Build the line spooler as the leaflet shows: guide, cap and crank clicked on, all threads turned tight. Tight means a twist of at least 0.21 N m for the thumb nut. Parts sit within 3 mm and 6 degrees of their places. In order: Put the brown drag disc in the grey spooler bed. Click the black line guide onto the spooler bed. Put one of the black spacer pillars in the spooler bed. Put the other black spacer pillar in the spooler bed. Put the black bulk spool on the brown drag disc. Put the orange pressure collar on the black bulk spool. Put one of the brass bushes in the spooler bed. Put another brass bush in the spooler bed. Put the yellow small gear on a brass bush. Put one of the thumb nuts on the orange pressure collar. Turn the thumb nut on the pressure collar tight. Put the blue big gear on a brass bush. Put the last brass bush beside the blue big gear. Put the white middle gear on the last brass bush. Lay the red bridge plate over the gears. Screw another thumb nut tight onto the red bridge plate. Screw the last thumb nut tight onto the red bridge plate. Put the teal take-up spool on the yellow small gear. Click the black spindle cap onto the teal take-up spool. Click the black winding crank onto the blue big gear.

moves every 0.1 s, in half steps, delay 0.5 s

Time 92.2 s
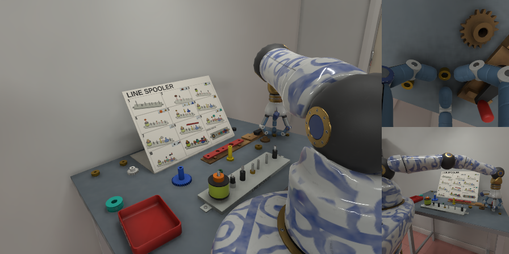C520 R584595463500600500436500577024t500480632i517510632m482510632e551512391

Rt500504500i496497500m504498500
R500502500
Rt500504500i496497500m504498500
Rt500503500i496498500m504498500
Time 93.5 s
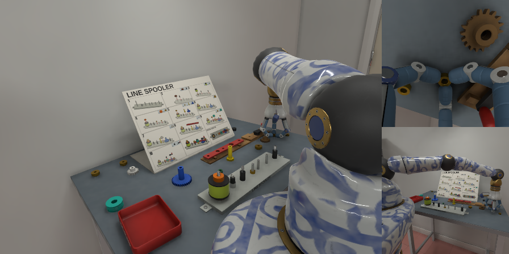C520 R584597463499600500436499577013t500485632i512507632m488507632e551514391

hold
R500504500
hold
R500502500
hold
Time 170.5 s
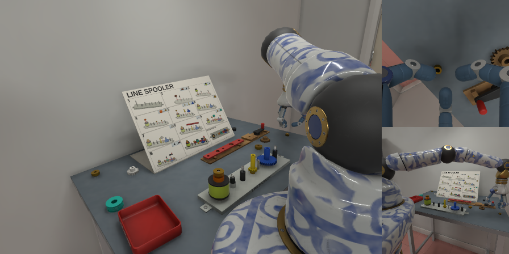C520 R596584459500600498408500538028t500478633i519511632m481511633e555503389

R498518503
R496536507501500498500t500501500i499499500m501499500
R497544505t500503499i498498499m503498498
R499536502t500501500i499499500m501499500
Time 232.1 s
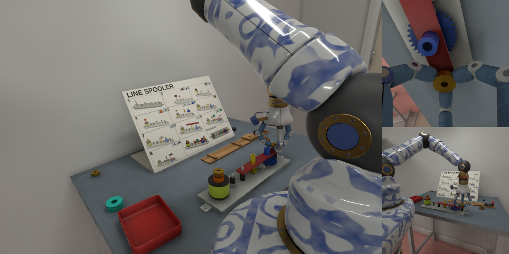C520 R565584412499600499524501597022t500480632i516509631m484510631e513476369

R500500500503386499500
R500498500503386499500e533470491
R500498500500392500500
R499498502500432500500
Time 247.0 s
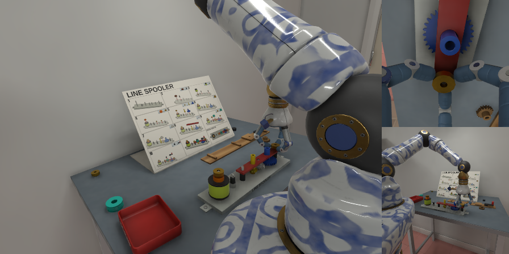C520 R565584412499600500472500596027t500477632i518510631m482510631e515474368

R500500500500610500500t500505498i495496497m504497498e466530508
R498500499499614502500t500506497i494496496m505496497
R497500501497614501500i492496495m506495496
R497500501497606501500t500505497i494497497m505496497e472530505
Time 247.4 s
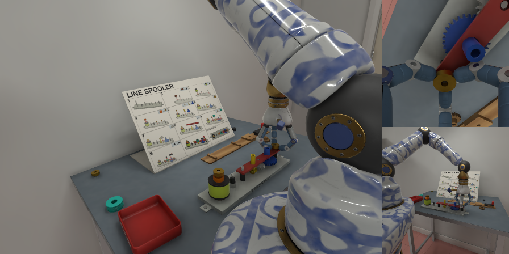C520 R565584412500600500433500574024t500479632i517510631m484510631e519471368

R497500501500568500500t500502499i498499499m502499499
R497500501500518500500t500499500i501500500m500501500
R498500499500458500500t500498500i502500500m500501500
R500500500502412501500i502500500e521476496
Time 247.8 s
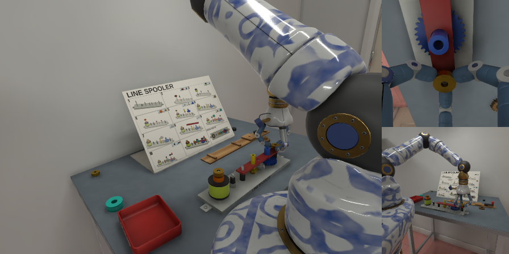C520 R565584412499600500505500600023t500480632i516509631m484510631e513476369

R500498500503390499500
R500498500501384498500
R500498500500384500500e531474494
R502498501500394500500
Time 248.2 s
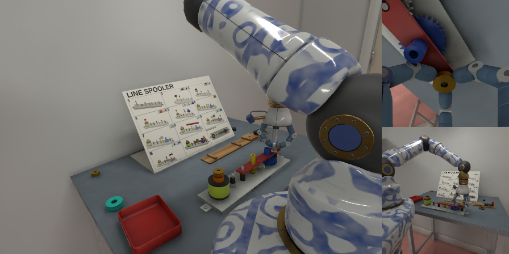C520 R565584412499600499539501592025t500479632i516510631m482510631e510480370

R500500500500432500500
R500500500500474500500
hold
hold
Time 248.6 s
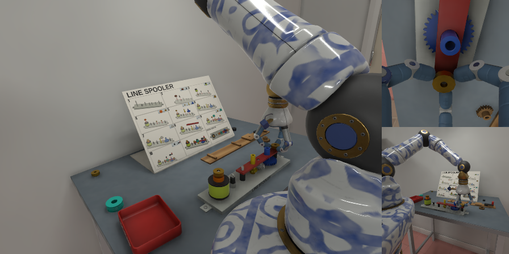C520 R565584412500600500462500592027t500477632i518510631m482511632e515474368

Ri501501501m501499501
R500500500500510500500t500503500i498499500m501498500
R498500499500548500500t500505498i495497498m504497498
R498500499500588500500e469524506
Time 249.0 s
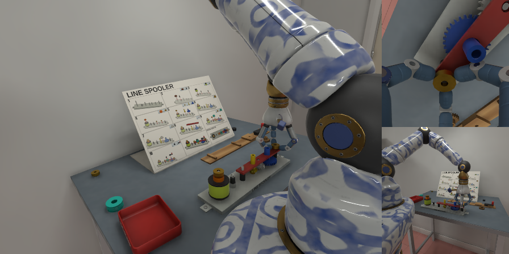C520 R565584412499600500428500570027t500477632i518510631m483511631e519471368

R498500499500608500500t500505498m505497497
R500500500498612499500t500505498i495498498m506496497
R500500500497612501500t500506497i494497497m507495496e468532507
R497500501500606500500t500505498i495498498m506496497
R497500501500570500500t500501499i498499499m502499499
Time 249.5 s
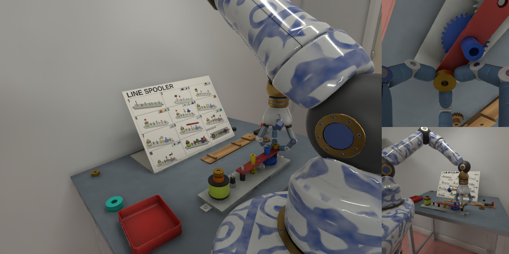C520 R565584412499600500439500579025t500479632i518510632m483510632e518471368

R498500499500520500500t500499500i501500500m499500500
R498500499500458500500t500498500i502501500m499500500
R498500499502412501500e519478495
R500500500502390501500
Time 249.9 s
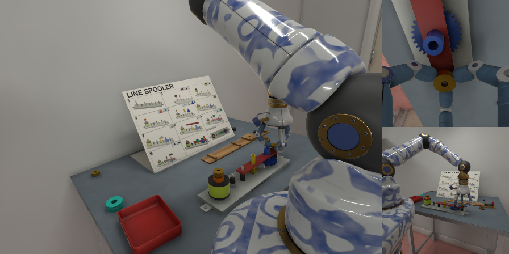C520 R565584412500600499504501600023t500479632i517509631m484510632e511478369

R500500500501384498500
R501498503501384498500m501501499e531472494
R500498500500394500500t500501500i499499501m499500500
R500498500500434500500t500504499i497498499m503497498
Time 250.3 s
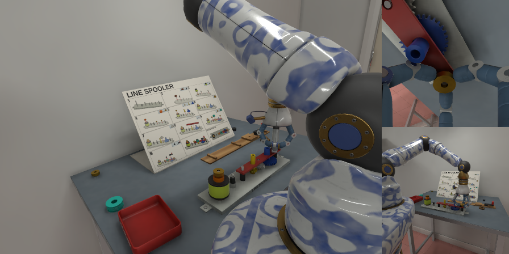C520 R565584411500600499532501595026t500478632i517510632m482511632e510479369

R502500501500484500500t500507497i493496496m508495496
R499500502500542500500t500508496i491495494m510494495e485514503
R499500502500588500500t500506497i493496496m506497497
R498500499500610500500m505496497e467528506
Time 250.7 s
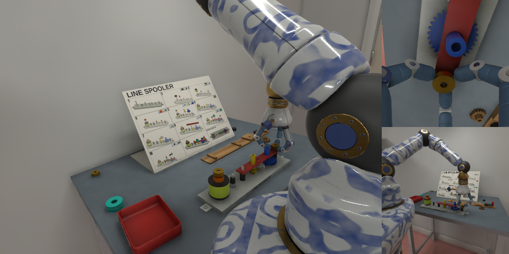C520 R565584412500600500452500588027t500477632i518510632m482511632e516473368

R498500499499614502500t500507496i493496495m506495496
R498500499497612501500i492496495m507494495e468532507
R498500499498604499500t500506497i494497496m506495496
R498500499500566500500t500502499i498499499m502498499
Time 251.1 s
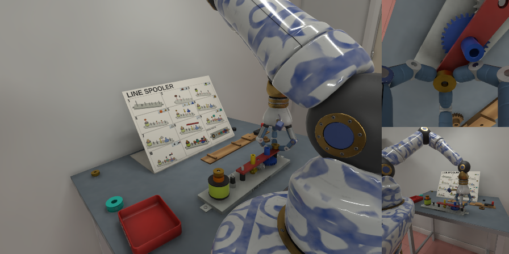C520 R565584412500600500438500579023t500479632i517509631m484510631e518472368

R498498499500520500500t500499500i501500500m500500501
R500500500500460500500t500498500i502500500m499500500e508492498
R499500502502412501500i501500500
R500498500502388501500i501500500m500500499e526472494
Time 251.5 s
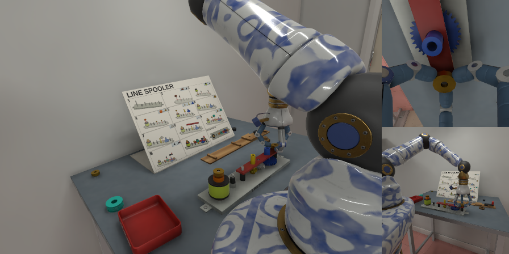C520 R565584412499600500515501599023t500480632i516509631m484510631e511478369

R500498500500384500500
R500500500501386498500
R502498501503394499500t500503501i499500501m501499501e529472493
R500498500500432500500t500503500i498499500m501499500
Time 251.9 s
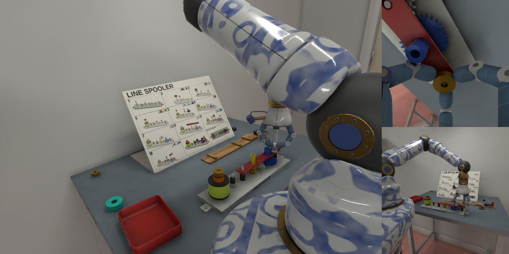C520 R565584412500600500532501595026t500478632i517510631m482511632e510479369

R500500500500482500500t500506497i494496496m506496497
R500500500500542500500t500507495i491494493m509495494
R500500500500588500500t500507496i492495494m507496495
R499500502498610499500t500508497i490495495m508495496e467530506
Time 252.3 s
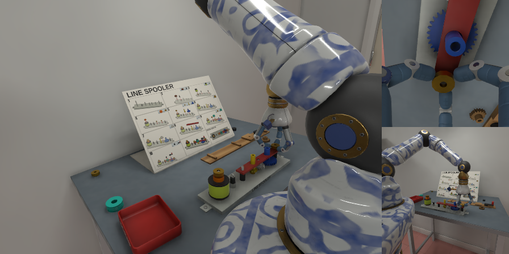C520 R565584412500600500453500588027t500477632i518510631m482511631e516473368

R498498499497614501500t500508496m508494495
R498500499499614502500e469532506
R500500500500606500500t500506497i494496496m506496496
R498500499500568500500t500502499i498498499m503499499
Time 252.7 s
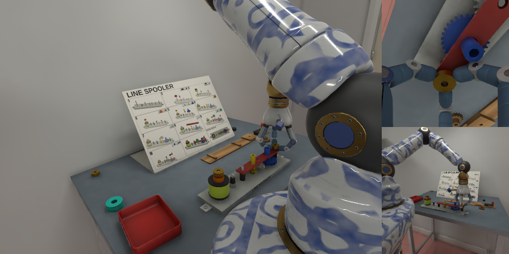C520 R565584411499600500432500574023t500479632i517510631m484510631e517472368

R498500499500518500500t500499500i501500500m500501500
R500500500500458500500t500498500i502500500
R499500502500412500500t500498500m499500500e518480496
R499498502500390500500
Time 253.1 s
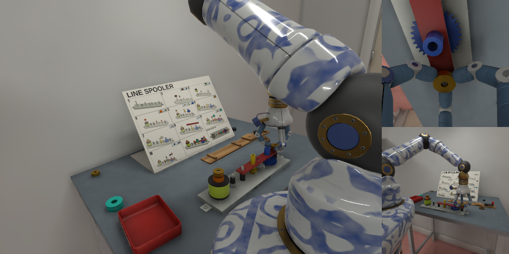C520 R565584412499600500514500599022t500480632i515510631m484509631e511478369

R500500500500386500500m500500499e526472494
R500498500503386499500
R500498500503392499500i500501500e529474493
R500498500500432500500
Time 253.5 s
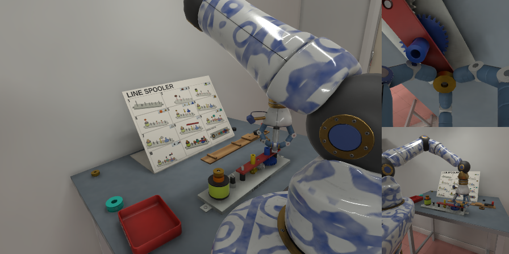C520 R565584411499600500531500595025t500479632i517510632m482511632e510479369

hold
R500500500500496500500
hold
hold
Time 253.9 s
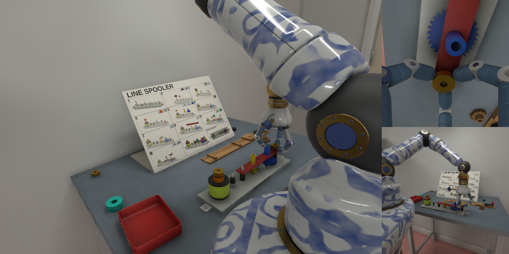C520 R565584412500600500453500588027t500477633i517510632m482510631e516473368

Rt500503500i499499501m501500502
R500500500500510500500t500503499i499499499m501500500
R500500500500548500500t500505498i495497497m504497498
R500500500500588500500i495496497m505497497e474524506
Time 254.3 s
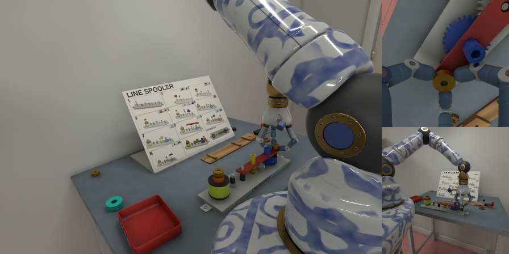C520 R565584412499600500428500570027t500477633i517511632m482510631e518471368

R500500500498608499500t500505497i494497497m505497497
R499500502497612501500t500505497i493497496m505497497
R498500499499614502500t500506497i493496496m506496496e471532507
R498500499500606500500t500505498i495497497m505497497
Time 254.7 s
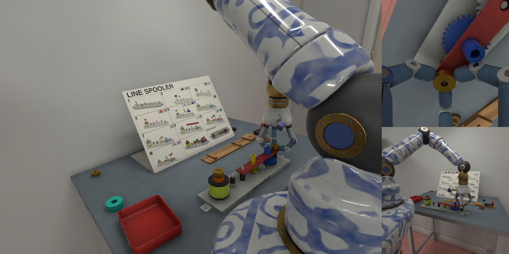C520 R565584412499600500433500574025t500479633i517510632m483510632e518471368

R498500499500568500500t500501499i498499499m502499499
R497500501500518500500t500499500i501500500m500501500
R499500502500458500500t500498500i502500500m499501500
R500500500500412500500e518478496
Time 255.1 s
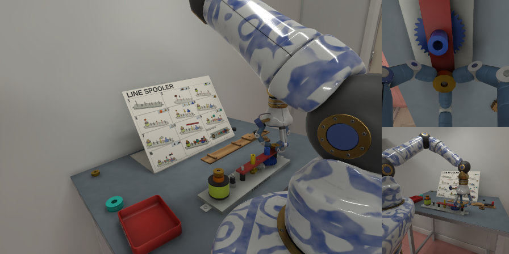C520 R565584412499600499504501600023t500480632i516509631m483510631e513476369

R500500500500388500500i501500500
R500498500502384501500e528470495
R502498501502384501500
R500498500501394498500i499500501m501499501
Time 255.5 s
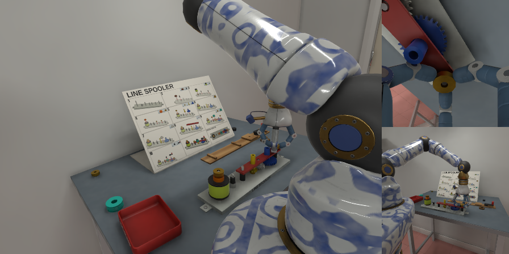C520 R565584412500600500539500592025t500479632i516510631m482510631e509480370

R500500500501432498500t500503499i499499500m501499500
R500500500500482500500t500506498i494497497m505496497
R500500500500542500500t500508496i491495494m508495494e485514503
R499500502500588500500t500506497i493496495m506496496
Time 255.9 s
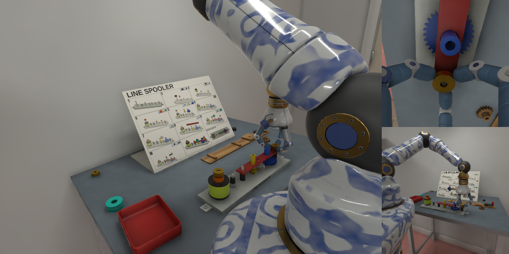C520 R565584412499600500462500593027t500477632i517510631m482511631e514475369

R499500502500610500500t500506497i492495496m506496497e467532506
R500500500499614502500t500507497i492495496m507496497
R498500499497614501500t500508496i491495495m508495496
R498500499498606499500t500506497i493496496m506496496e472530505
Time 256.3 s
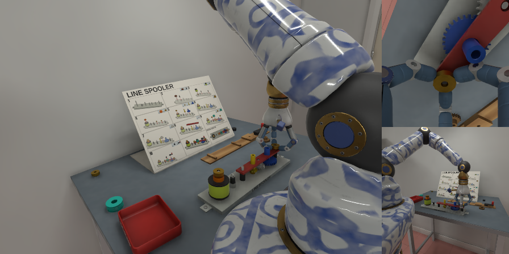C520 R565584411499600500432500574023t500479632i516510631m483510631e518471368

R497500501500568500500t500502499i498498499m502498499
R497498501500520500500t500499500i501500500m500500499
R500500500500458500500t500498500m499500500
R500500500502412501500i501500499e518478496
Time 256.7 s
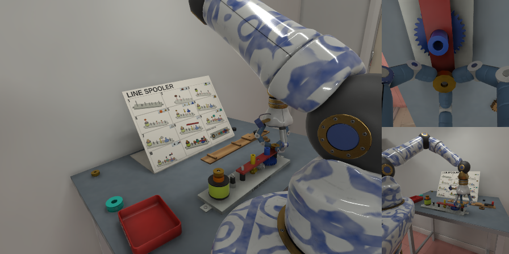C520 R565585412499600500504500600022t500480632i516509631m484510631e512477369

R500500500502388501500
R500500500500386500500
R500498500501386498500m501501499e527472492
R500498500503394499500i502501502m499501501
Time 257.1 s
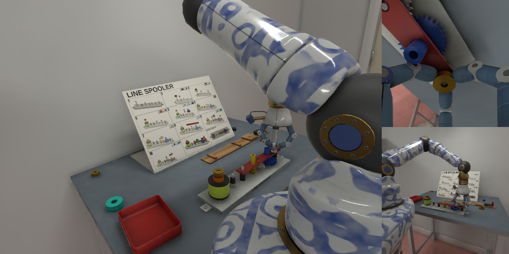C520 R565584412500600499539501592024t500479632i516510632m482510632e509481370

R500498500500432500500t500504498i497498499m503498499
R502498501500482500500t500508497i493496496m507495496
R499500502500542500500t500508497i491495495m509495495
R500500500500588500500t500507497i492495495e469526506
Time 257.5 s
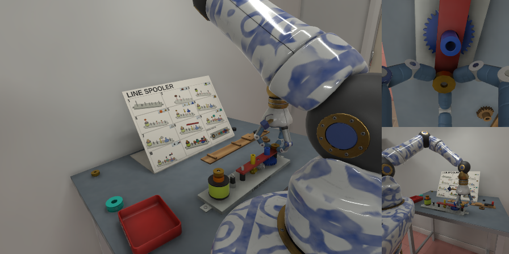C520 R565585412499600500462500593026t500478632i517510631m481510632e514475369

R499500502498610499500t500507496i491495495
R497500501498614499500t500507496m507495496
R498500499499612502500i492496495
R498500499499606502500t500505497i494497497m505496497e475530507
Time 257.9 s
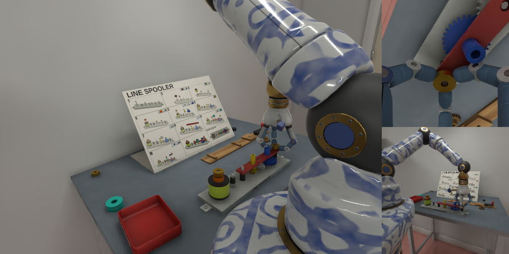C520 R565584411499600500433500574023t500479632i516509631m484509631e518472368

R497500501500568500500t500501499i498499499m502499499
R497500501500518500500t500499500i501500500m500500499
R500500500500458500500t500498500m500500499
R500500500500412500500i502500500
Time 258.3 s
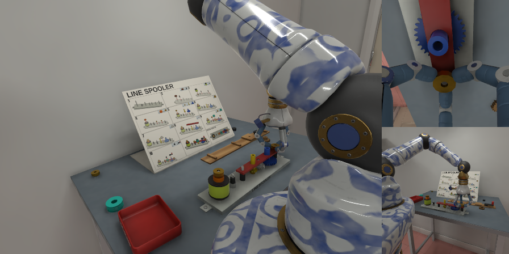C520 R565585412500600500504500600022t500480632i516509631m484510631e512477369

R500500500502388501500e526472494
R500498500502386501500
R500498500503386499500m501501500
R500498500501392498500e529472493
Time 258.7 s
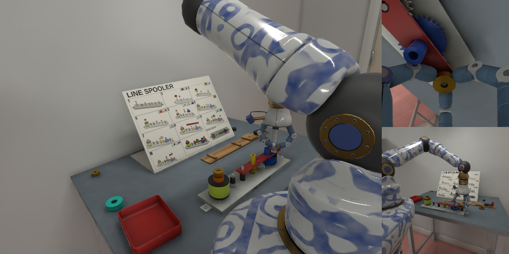C520 R565584412499600500539501592024t500479632i516510631m482511631e508481370

R500498500500432500500
R499500502500474500500
Rm500499500
hold
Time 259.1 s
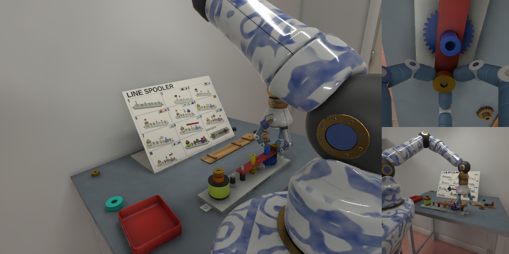C520 R565585412499600500462500593026t500478632i518510631m482510631e514475369

Rt500500501i498500501m500499502
Rt500502500i498500500m500499501
R500500500500510500500t500504499i496498498m503498499
R500500500500548500500t500505498i496498497
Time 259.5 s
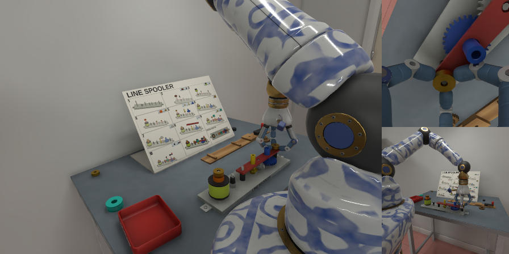C520 R565585412499600500428500570026t500477632i518510632m483511631e518471368

R500500500498588499500t500505498i495497498m504498498e471526507
R500500500497608501500i494497497m504497497
R500500500500612500500t500505498i493497497m505496497e467532506
R500500500500614500500t500506497i493497496m506496496
R498500499500606500500t500505497i495497497m505497497
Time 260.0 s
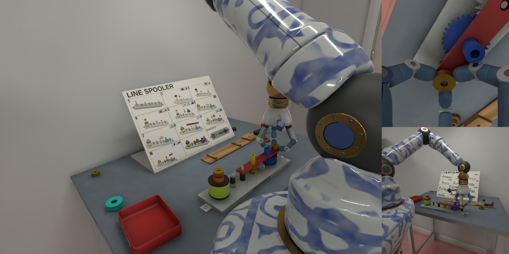C520 R565584412499600500433500574024t500478632i517509632m483510632e518472368

R498500499500566500500t500501499i498499499m502499499
R498500499500520500500t500499500i501500500m499500500e493510501
R497500501500460500500t500498500i502500500m499500500
R500500500500412500500t500498500m499500500
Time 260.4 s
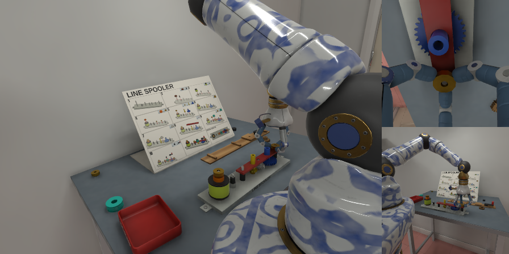C520 R565584412500600500494500600023t500479632i516509632m484510631e512477369

R500500500500388500500i501500500e527472497
R500498500502386501500
R500498500502386501500e528472495
R502498501501394498500t500504501i499500501m502499501
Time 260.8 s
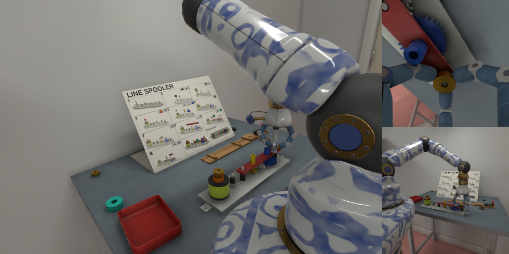C520 R565585412500600500539500592025t500479632i516510632m482511632e509481370

R500500500501432498500t500503499i498499499m502499499
R500500500500482500500t500506497i493496496m506497496
R500500500500542500500t500508495i490494493m510494493
R499500502498588499500t500507496i492495495m508495495e472526505
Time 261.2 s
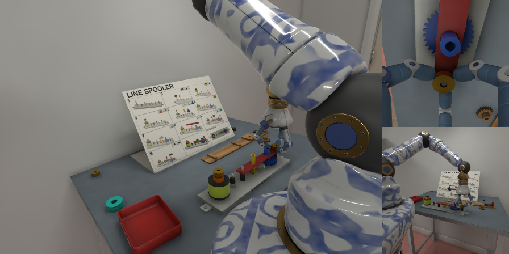C520 R565585412499600500471500596027t500477632i518510632m481511632e514475369

R500500500497610501500t500507496i491495494m508495495
R500500500499614502500i491496495e468532507
R500500500500612500500i492496495m507495496
R497498501498606499500t500505498i494497497m505496497
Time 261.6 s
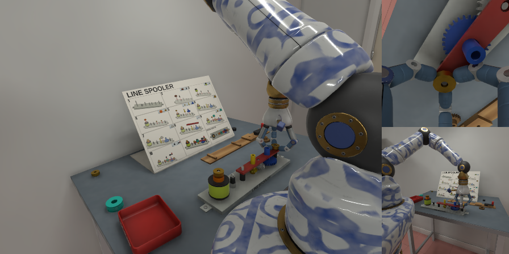C520 R565585411499600500432500574023t500479632i516509631m483510631e518472368

R497498501500570500500t500501499i498499499m502498499
R498500499500520500500t500499500i501500500m500500499
R498500499500458500500t500498500i501501500m499500500e505492498
R500498500502410501500
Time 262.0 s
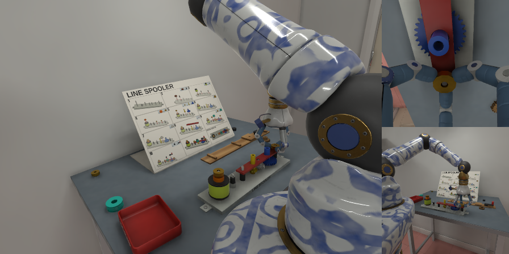C520 R565585412499600500504500600022t500480632i516509631m484510631e512477369

R500498500502388501500e525472493
R500498500501386498500m501500499
R500500500501386498500
R500500500500394500500t500501500i500500501m500500501e530474496
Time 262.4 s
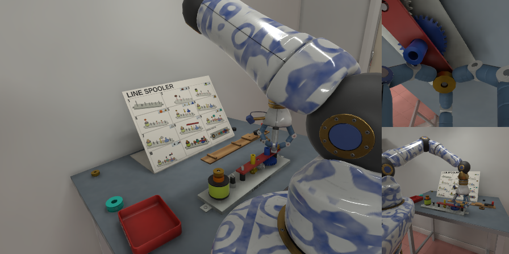C520 R565585412500600500539501592025t500479632i517509631m483511631e509481370

R502498501500432500500t500505498i496498498m504498499
R500498500500484500500t500508496i492495495m508495496
R500500500500544500500t500508496i491494494m509495495
R500500500500588500500t500506497i493495496m506496496e472526505
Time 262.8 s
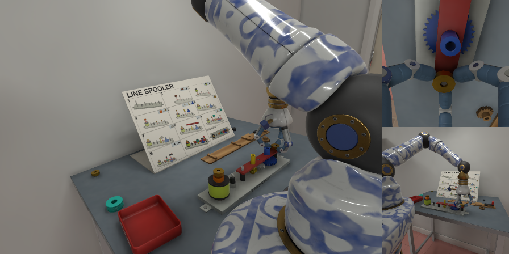C520 R565585412500600500462500592026t500477632i517510631m482511631e513476369

R500500500500608500500t500506497i492496495m506495496
R498500499498612499500t500507497i491496495
R498500499497614501500e471532507
R498500499499608502500t500505498i493498497m504495497
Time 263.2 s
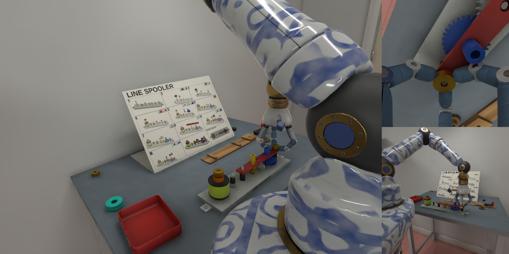C520 R565585411499600500433500574023t500479632i516510631m484510631e518472368

R497500501500570500500t500501499i498500499m501497499
R500500500t500499500i500502500m499498500
R501500498500490500500t500498500i501503500m498498500
R501500498500470500500t500498500i501503500e504494500
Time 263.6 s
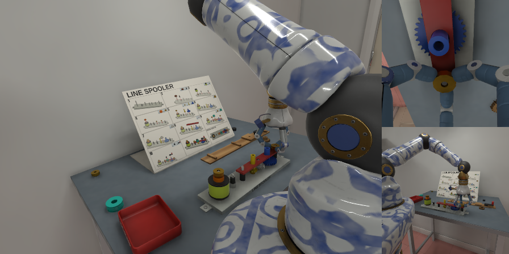C520 R565585412500600499504501600022t500480632i516508631m485511631e512477369

R500500500502464501500
R500500500502462501500
R500498500500462500500m500498499
R500498500501462498500e504494498
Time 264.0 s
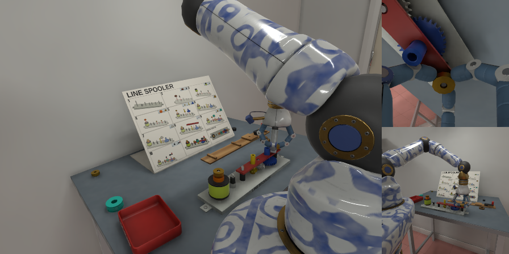C520 R565585412500600499542501591024t500479632i517507631m485514631e508481370

R500500500500462500500
R500500500500462500500
R500500500500462500500t500501500
R500498500500462500500
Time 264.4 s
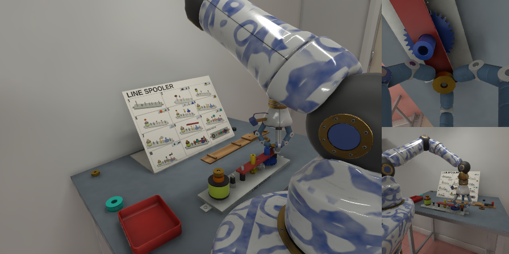C520 R565585412499600500517500599026t500477632i518509631m483512631e510479370

R500498500500462500500
R500498500500458500500m502501500e506492497
R500500500503432499500m501501500
R500500500503412499500t500500499
